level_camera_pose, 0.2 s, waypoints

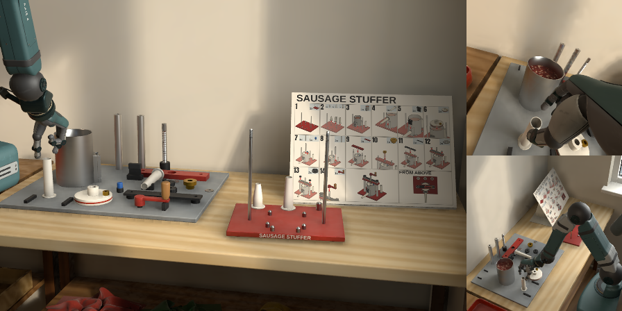R -465 408 1610, -29 94 19, 56 0 83, 25, tips 15 19 124, 15 75 126, 7 43 74. Base. Camera 1391, 0 25 97, 100 -1 0
R384602653471594519556500583025t500500500i500500500m500500500 B500500500

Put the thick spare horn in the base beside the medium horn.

R384608653471594519555500583025m500500499
